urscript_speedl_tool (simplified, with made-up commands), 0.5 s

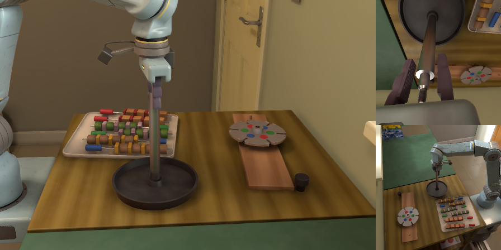R -67 297 783, 0 100 1, -27 -1 96, 35. Base. Camera 510, 1 42 91, 100 -2 0

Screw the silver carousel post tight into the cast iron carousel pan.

speedl(in_tool([0.027, -0.013, 0.000, 0.00, 0.02, -1.85]), a=5)
rq_move(130)
set_base([0.000, 0.000, 0.000])
